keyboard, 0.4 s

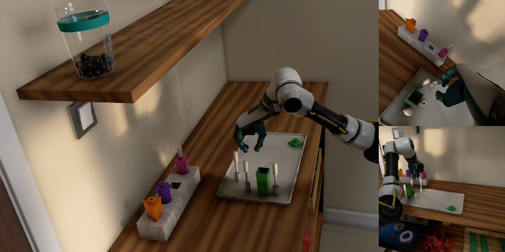R 100 616 1005, 0 100 0, -95 0 31, 16, tips 15 32 123, 23 62 125, 6 64 125, -10 40 65, -22 39 59. Base. Camera 758, -6 46 89, 99 14 0

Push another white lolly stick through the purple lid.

> a3 s4 z10 thumb 0 -8 1 index 0 6 1 middle 0 4 1
